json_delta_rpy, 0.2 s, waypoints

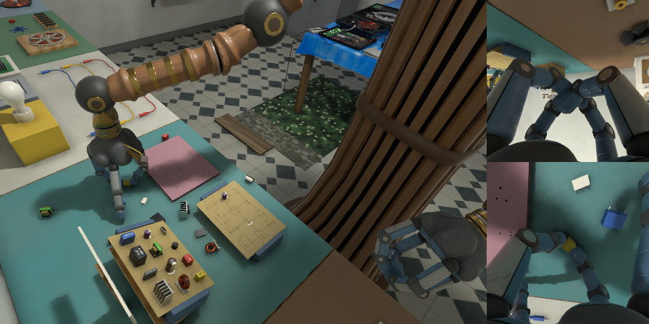R 725 -310 19, 0 0 -100, 93 -37 0, 15, tips 0 -17 178, 125 0 173, 0 18 178, -126 0 172. L 393 274 134, 72 -26 -64, -18 82 -54, 0, tips 0 -3 135, 8 6 153, -2 -6 153, -6 7 153. Base. Camera 765 309 652, -42 -57 -70, -84 54 6

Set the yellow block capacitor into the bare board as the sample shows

{"right": {"position": {"x": -2.0, "y": -1.5, "z": 7.6}, "rotation": {"roll": 0.0, "pitch": -0.1, "yaw": -0.4}, "grip": 0.00, "thumb": {"thumb_x": 0.0, "thumb_y": 7.3, "thumb_z": -4.1}, "index": {"index_x": -4.2, "index_y": 0.0, "index_z": 2.3}, "middle": {"middle_x": 0.0, "middle_y": -10.7, "middle_z": -5.9}, "ring": {"ring_x": 7.0, "ring_y": 0.0, "ring_z": 4.0}}, "left": {"position": {"x": 0.2, "y": 0.1, "z": -0.1}, "rotation": {"roll": 0.1, "pitch": 0.0, "yaw": 0.0}, "thumb": {"thumb_x": 0.0, "thumb_y": 11.0, "thumb_z": 27.0}, "index": {"index_x": -0.1, "index_y": -7.1, "index_z": -124.3}, "middle": {"middle_x": 2.8, "middle_y": -4.1, "middle_z": -126.7}, "ring": {"ring_x": -4.8, "ring_y": -8.9, "ring_z": -128.1}}, "base": {"forward": 0.0, "left": -0.1, "turn_left": 0.0}}
